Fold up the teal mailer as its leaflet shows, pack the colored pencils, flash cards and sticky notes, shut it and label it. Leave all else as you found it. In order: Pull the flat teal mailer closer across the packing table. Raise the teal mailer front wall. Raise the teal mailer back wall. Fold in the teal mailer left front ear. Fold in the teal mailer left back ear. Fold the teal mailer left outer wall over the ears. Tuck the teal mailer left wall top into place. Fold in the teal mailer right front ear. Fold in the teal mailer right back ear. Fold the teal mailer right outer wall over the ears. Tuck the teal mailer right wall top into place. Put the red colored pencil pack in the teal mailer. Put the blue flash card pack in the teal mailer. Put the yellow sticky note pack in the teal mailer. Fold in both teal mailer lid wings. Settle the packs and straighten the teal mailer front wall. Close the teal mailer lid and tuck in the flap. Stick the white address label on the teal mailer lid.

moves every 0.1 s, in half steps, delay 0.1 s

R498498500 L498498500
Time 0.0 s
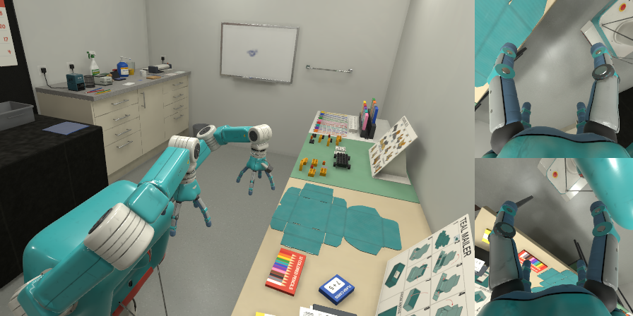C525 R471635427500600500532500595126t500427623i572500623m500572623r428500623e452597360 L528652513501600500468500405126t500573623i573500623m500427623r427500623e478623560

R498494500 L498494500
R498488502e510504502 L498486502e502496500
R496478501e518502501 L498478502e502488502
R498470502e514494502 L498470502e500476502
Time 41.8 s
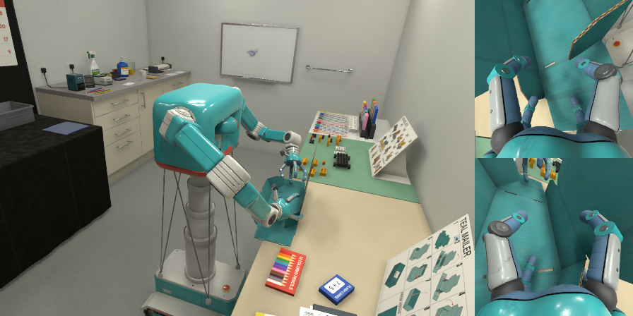C525 R564672504559531574568530433101t500443623i556500623m500557623r447500624e501601430 L581671568499568427400500501085t500549623i549500623m500451623r450500623e539646663

Rm500492500 L553502485500534500500
L529502471500536502500
L500502467500532502500
L479502482500526500500
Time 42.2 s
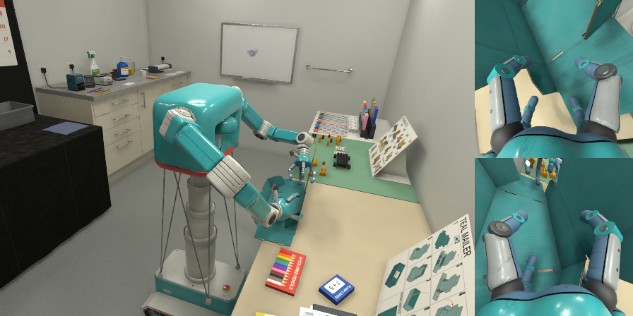C525 R564672504559531574568530433100t500443623i556500623m500557623r447500624e501601430 L588672564482568429403500524085t500549623i549500623m500451623r450500623e550643654

L470500499500520500500
Rm500493501 L458500507500514500500
L448500505500508500500
L449498489500502500500
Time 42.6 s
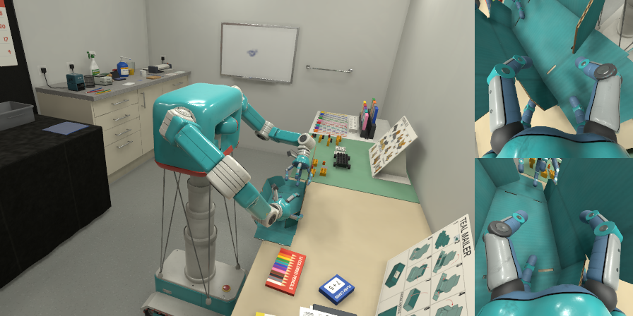C525 R564672504559531574568530433100t500443623i556500623m500556623r447500624e501601430 L580672563473568432407500537087t500549623i549500623m500449623r450500623e548644656

L459498467500496500500
R496528501500500498500 L471498446500492500500m500502500
Rm500495501 L479498433500490500500m500502500
L485498432
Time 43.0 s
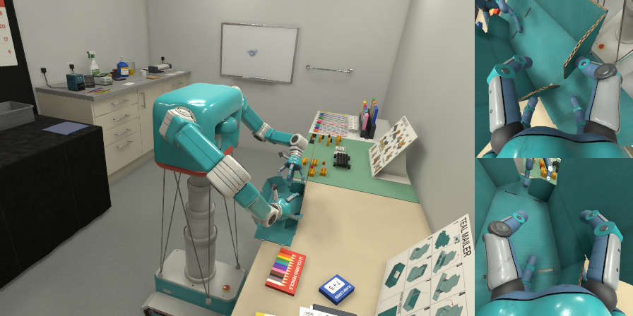C525 R565672504559531574568530433099t500443623i556500623m500556623r446500624e501601430 L572672556476568431406500533086t500549623i549500623m500450623r450500623e547647652

L486498439500498502500
L492500452
L496500463
L499500480t500501500
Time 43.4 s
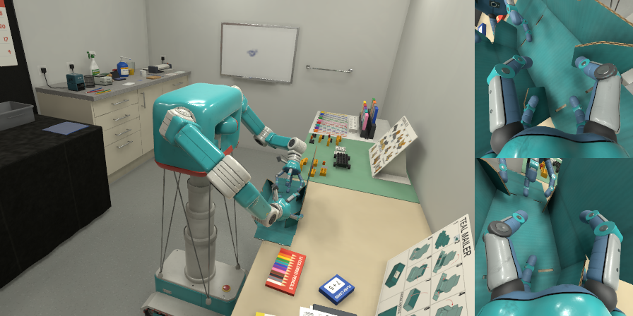C525 R565672504559531575568530433101t500443623i556500623m500557623r446500623e501601430 L569672544477568431405500531084t500549623i549500623m500452623r450500623e549649643

Lm500499500
Rm500494500 Lm500498500
hold
hold
hold
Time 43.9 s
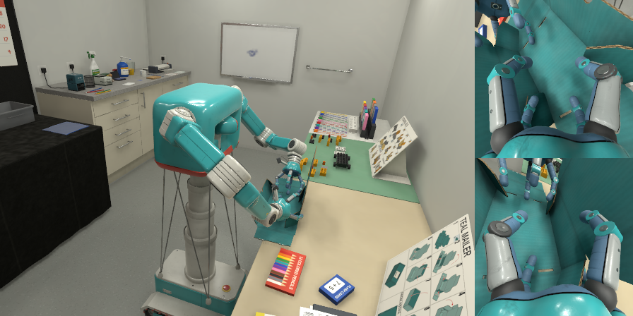C525 R565672504559531575568530433101t500443623i556500623m500557623r446500623e501601430 L568672542477568431405500532085t500550623i549500623m500451623r450500623e549649643

L506500501m500498500
L508502501m500497500
hold
hold
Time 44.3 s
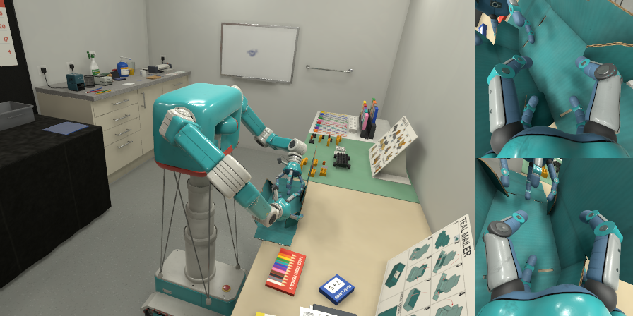C525 R565672504559531575568530433100t500443623i556500623m500557623r446500623e501601430 L569672542477568431405500531086t500550623i549500623m500451623r450500623e549649643

hold
L507498519498500500500t500494500i493500500m500506500r506500500
L512496539494500501500t500488500i488500500m500512500r511500500
L513494553489500504500i488500500r511500500
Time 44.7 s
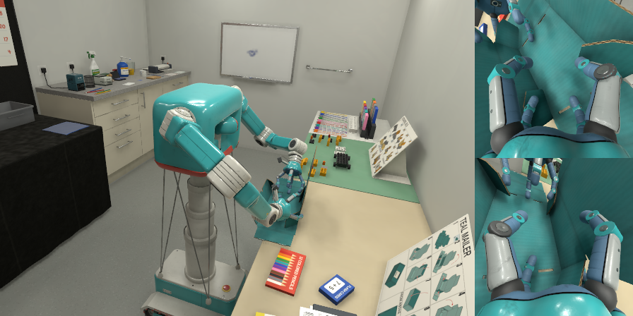C525 R565672504559531575568530433100t500443623i556500623m500557623r446500623e501601430 L570672546477567429405500531076t500544623i545500623m500455623r455500624e548649646

R494528501 L515494564487498504500t500489500i488500500m500512500r512500500
L515492576483494505500t500488500i488500500m500512500r512500500
Rm500495501 L514490586479486504500t500488500i488500500m500512500r513500500
L507492590479476506500t500487500i488500500m500513500r513500500e419508571
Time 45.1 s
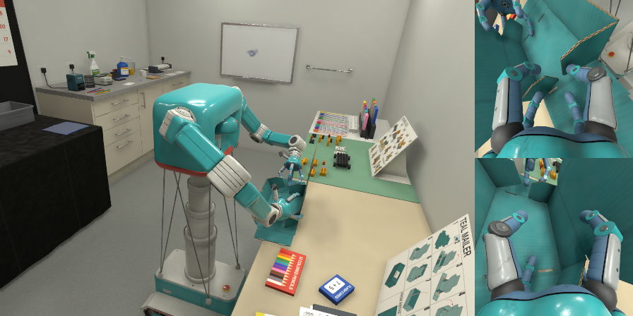C525 R565672504559531575568530434100t500443623i556500623m500557623r446500623e501601430 L574670563479556420403501526047t500530623i531500623m500469623r468500624e539649660

L497496589480466513500t500487500i488500500m500513500r513500500
L485504589480454523500t500495499i495500499m500505499r505500499
L473508587480446531500t500487494i481500492m500519491r520500491
L469510574480450531500t500497500i497500500m500504500r504500500
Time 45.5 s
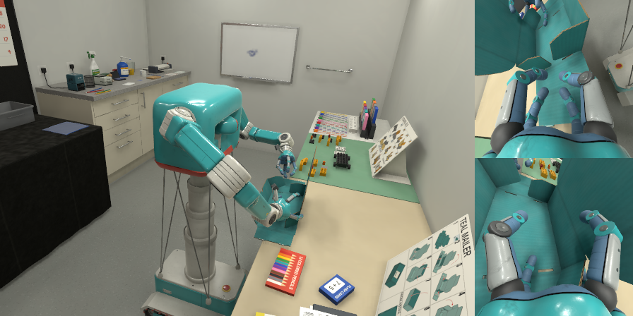C525 R565672504559531575568530433101t500443623i556500623m500557623r446500623e501601430 L571670582500541409401487494024t500518622i519500622m500481622r481500622e514650675

L472510554481460527500t500493497i491500496m500510496r510500496
L485506530489476516500t500487493i482500489m500519489r519500489
L496502510497492506500t500499500i498500500m500502500r502500500
Lt500495498i491500496m500509496r509500496
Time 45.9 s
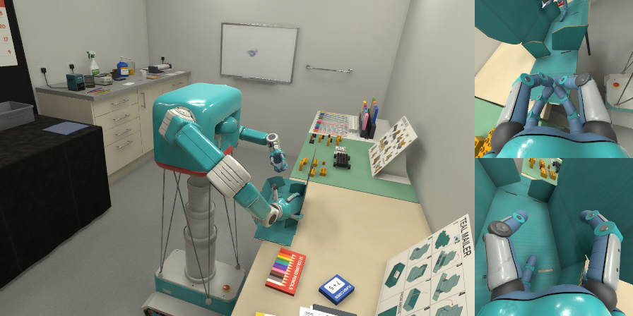C525 R565672504559531575568530433101t500443623i556500623m500557623r446500623e501601430 L567671590513534407407473477002t500508618i507500617m500493617r493500617e499650678

Lt500508505i509500506m500492505r492500505
Lt500507504i508500505m500491505r491500505
hold
Lm500495502r495500502
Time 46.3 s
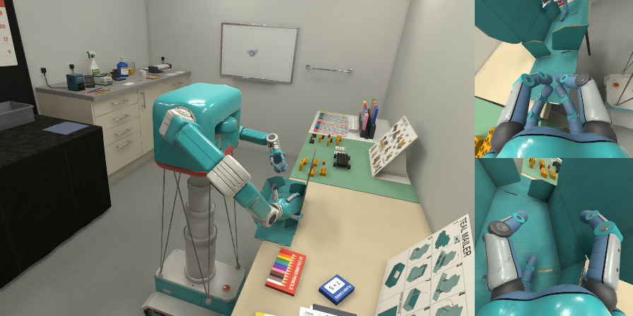C525 R565672504559531575568530433101t500443623i556500623m500557623r446500623e501601430 L567671590513534407407473477017t500516623i515500622m500485623r485500623e499650678

L501498496
hold
hold
hold
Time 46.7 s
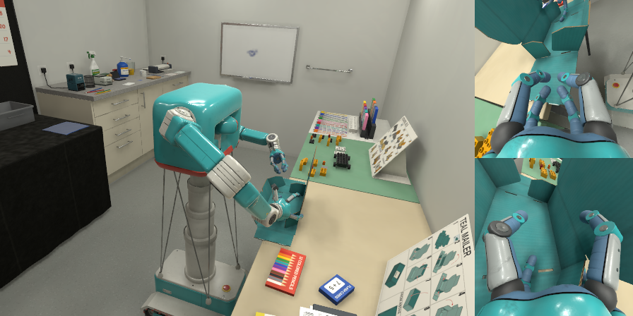C525 R565672504559531575568530433101t500443623i556500623m500557623r446500623e501601430 L567671590513534407407473477020t500517623i516500623m500484623r484500623e499650678

R496526501 L486520524492486509500
R496524501500500500500m500494500 L469540547485472518500
R496522501 L462550556480468521500
L465554551480470519500
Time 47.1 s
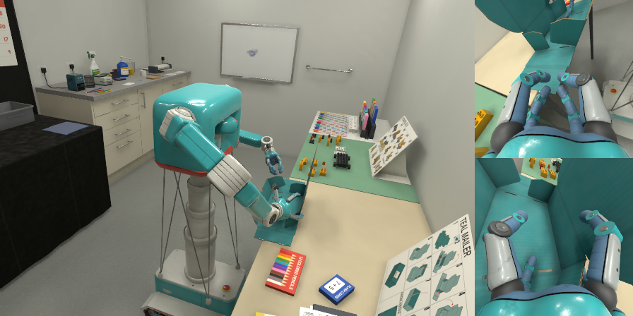C525 R565672504559531575568531433100t500443623i556500623m500556623r445500623e501601430 L562678598525527407415461466020t500517623i516500623m500484623r484500623e484650676

R494522499500500500500 L478556531484478509500
L492556509488490500500
Rm500495501 L504548490492498499500
L508538479494500499500
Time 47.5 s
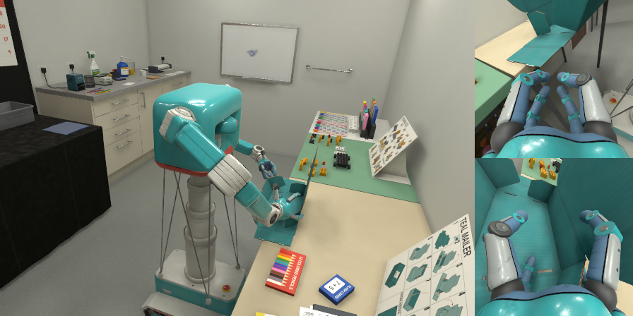C525 R565672504559531575568531434100t500443623i556500623m500556623r444500623e502601430 L560690601534519408420454461020t500517623i516500623m500484623r484500623e476655667

L514524468
Rr460500483 L520508457
L525502451
L525498451
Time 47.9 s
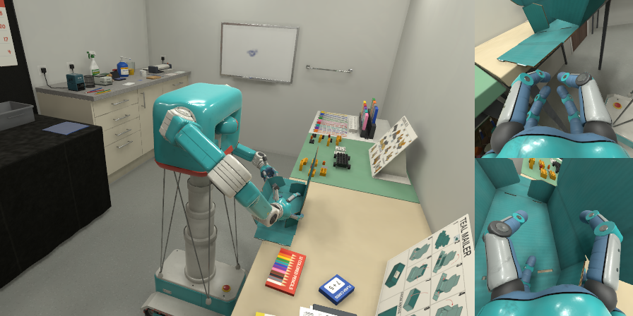C525 R565672504559531575568531434100t500443623i556500623m500557623r444500623e501601430 L564694593534517407420454462020t500517623i516500623m500484623r484500623e481659662

L516492468
L507482485
L503464494i501500500
L501450496
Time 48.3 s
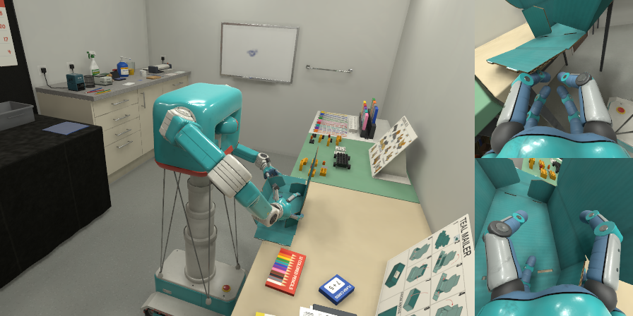C525 R565672504559531575568531434100t500443623i556500623m500557623r444500623e501601430 L566690588533518407420454462020t500517623i516500623m500484623r484500623e483659662

Rr461500484 L499450494500504500500
L498452489498510500500
L499454484500516500500
L498454479500520500500
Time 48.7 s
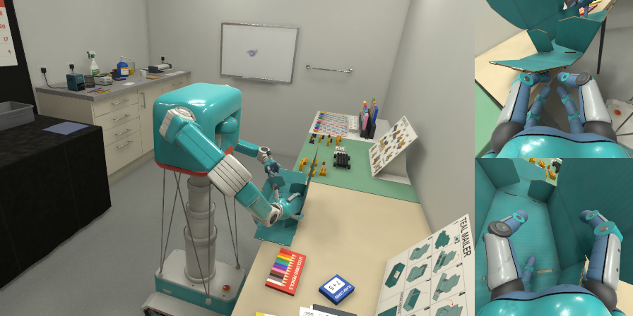C525 R565672504559531575568531434100t500443623i556500623m500557623r444500623e502601430 L565679586527518405417454468020t500517623i516500623m500484623r484500623e486657667

L496454475500522500500
L496460475500520502500i502500501
L498478486500512502500
hold
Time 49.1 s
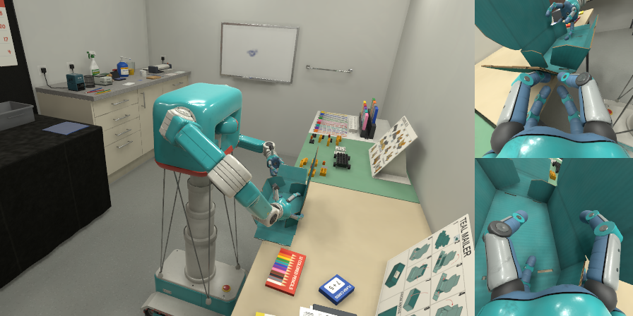C525 R565672504559531575568531434100t500443623i556500623m500557623r444500623e501601430 L564672581514518403414453479020t500517623i516500623m500484623r484500623e494656670

L500498498i503500501
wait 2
Rm500495501
R492524501498500498500 L499496496501504492500t500508500i512500501m500492500r492500500
R492526501497500495500 L496494487505508481500t500516500i523500500m500483500r483500500
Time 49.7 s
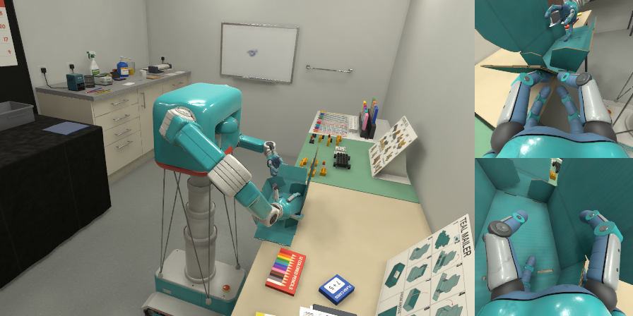C525 R565672504559531575568531434101t500443623i556500623m500557623r444500623e501601430 L564671581514517402414453480020t500517623i516500623m500484623r484500623e494656670

R492528501497500493500r462500485 L494494479509512471500t500523500i534500498m500476500r476500500
R492530501497500493500 L496496475510518467500t500526499i542500495m500472500r472500500
R492530501m500494500r461500484 L498498475510522467500t500526500i544500492m500473500r472500500
R494530501499500496500 L502502476507526469500i536500491
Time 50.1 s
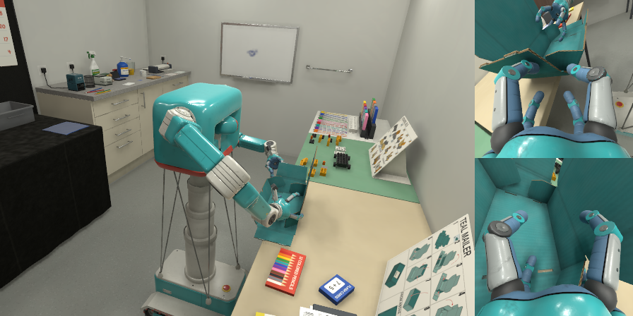C525 R564672505559530575569528433101t500443623i556500623m500558623r446500623e501602430 L562671577507521402404475488071t500543623i550500622m500458624r459500624e499657669

L502506476507528473500i524500493
L498508477508526477500t500503499i512500496r496500499
L496508479509520481500i503500500m500498500
L494508479510514488500i498500502
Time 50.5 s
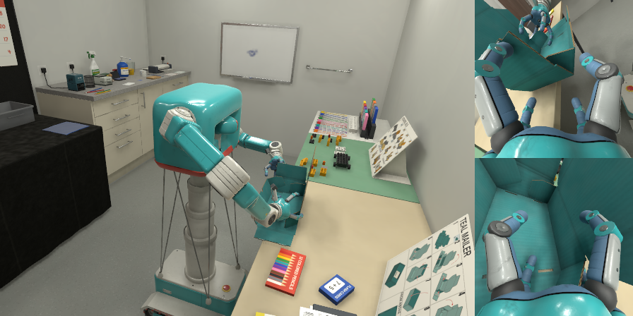C525 R564672505559530575569528434101t500443623i556500623m500557623r446500623e501602430 L561672572493526404400495506099t500556623i576500616m500444623r444500623e508657667

L492506474507506493500i493500504
L490502466503500496500i489500505
Rm500494501r459500483 L490498464502496498500i486500505
L492498466506496501500i485500504
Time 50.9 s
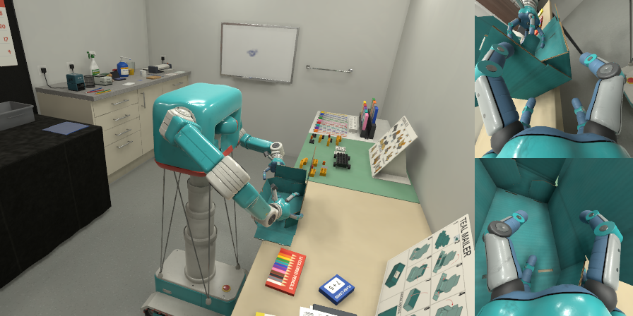C525 R564672505559530575569528434101t500443623i556500623m500557623r446500623e501602430 L559673565491530405400500509100t500557623i571500619m500444623r444500623e509658664

L495498473512500500500i485500504
L500496478520502499500i486500503
Rm500493501 L511492484523502498500i486500503
L527492486522500500500i489500502
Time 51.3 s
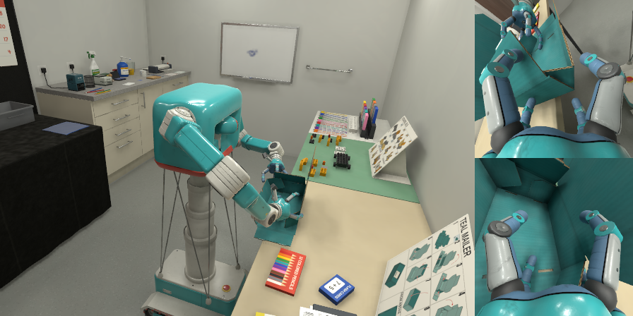C525 R564672505559530575569528434101t500443623i556500623m500557623r446500623e501602430 L558673560491540409400500509100t500557623i560500622m500444623r444500623e516658663

L535492486522500500500i490500501
Rm500493500r458500482 L539490484521500498500i492500501
L531492485525500498500i494500501
L518496491531500499500t500498501i496500501
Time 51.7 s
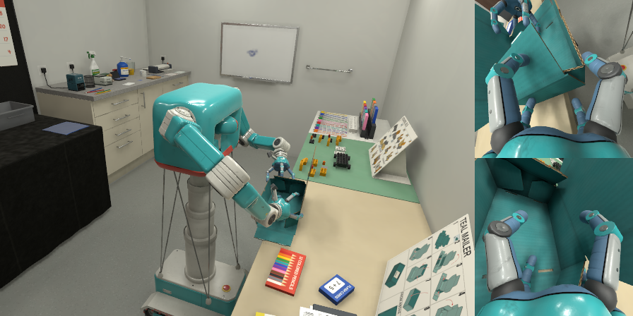C525 R564672505559530575569528433101t500443623i556500623m500557623r446500623e501602430 L564671558492554416400500509101t500558623i553500623m500444623r444500623e527655659

Rm500493500 L509496493535500498500i498500501
L507496493541500497500t500497501i499500500
L505496493545500496500i501500500
L505498493545500496500t500496500i502500500
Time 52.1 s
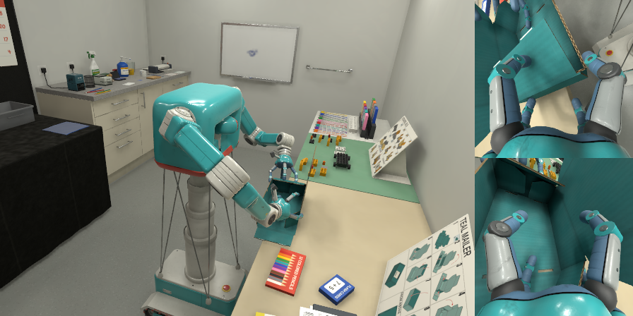C525 R564672505559530575569528433101t500443623i556500623m500557623r446500623e501602430 L565670557494575434400500509102t500559623i552500624m500443623r444500623e540651653

Rm500493501 L505498495535500498500t500496500i503500500
L504498499518498499500t500495500i503500500
Li503500500
Li503500500
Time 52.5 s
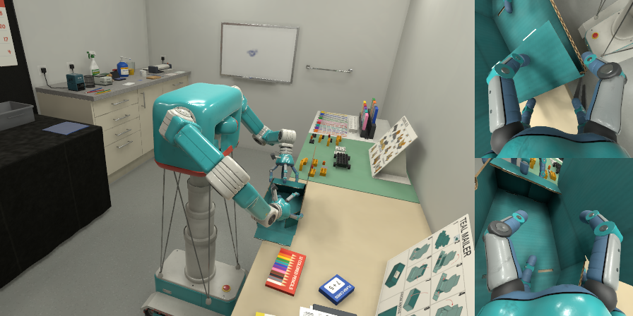C525 R564672505559530575569528434101t500443623i556500623m500557623r446500623e501602430 L565670557496586450400500509101t500558623i554500624m500443623r444500623e547649648

Rm500492501 Lt500496501
L501502496510498500500
L497502493527492499500i502500499
L495502491536486500500
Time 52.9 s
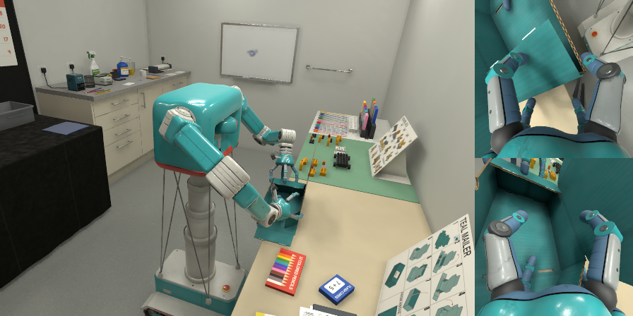C525 R564672505559530574569528433101t500443623i556500623m500557623r446500623e501602430 L565670556497589454400500507099t500556623i557500624m500443623r444500623e549648645

L495504491542480503500
L497506493541476507500e545472439
L498506498540472513500t500499500e552458448
Re503522507 L500506500538468517500e547454453
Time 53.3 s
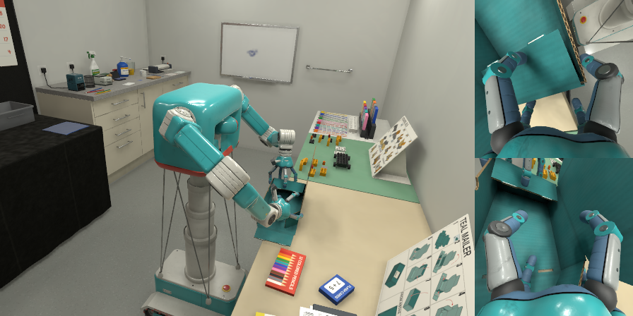C525 R564672505559530575569528433101t500443623i556500623m500557623r446500623e501602430 L564672556498598482400497492098t500555624i558500622m500443623r444500623e559642632

L500508500537466519500i498500501e540456454
L498512502533466518500t500500499e533460461
L495516505530466515500i497500501e525466472
L493520507523472510500t500500499i497500501e517476483
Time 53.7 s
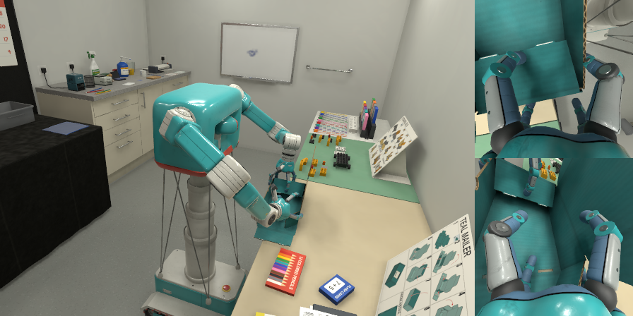C525 R564672505559530575569528433101t500443623i556500623m500557623r446500623e501601430 L562674556487599506406490466099t500556623i559500623m500443623r444500623e566633624

L492522509517482507500t500499500e508486489
L496520513513490506500t500499501i496500501e505492497
L502514514e505492505
L505510517i495500501e506490511
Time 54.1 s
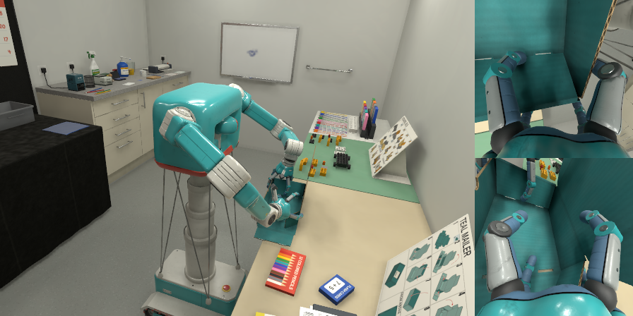C525 R564672505559530575569528433101t500443623i556500623m500557623r446500623e501601430 L560677559481597516412490454100t500556623i559500623m500443623r444500623e568630623

L505504515502500502500e508488512
Rm500493500 L505502515i495500501e508486512
L506500513i494500501e508486512
L507498516i492500501e508484512
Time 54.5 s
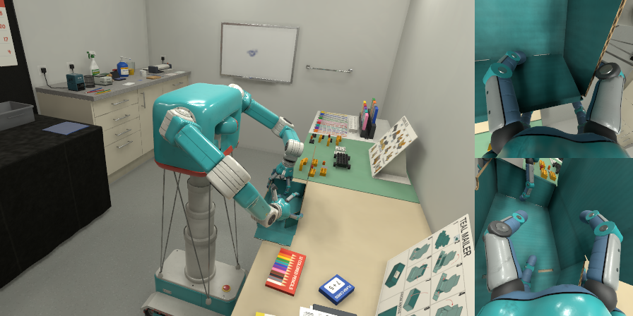C525 R564672505559530575569528434101t500443623i556500623m500557623r446500623e501601430 L561678561481597516411490455099t500556623i561500623m500443623r444500623e570627626

L509498518i491500501e508484514
L511496518t500501500i488500501e507482516
L511496520i486500501e507482516
Rm500493501 L512496522i483500502e507484517
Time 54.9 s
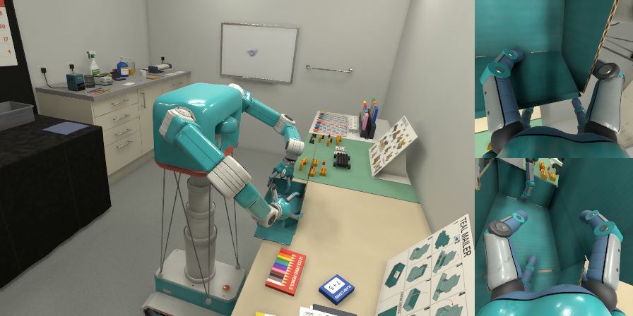C525 R565672505560529575569528434101t500443623i556500623m500557623r446500624e501602430 L562678563480597516411489456099t500556623i565500622m500443623r444500623e572623628

L510494522i481500502
L507494517i479500502
Li477500502
Rm500496500 Li476500502
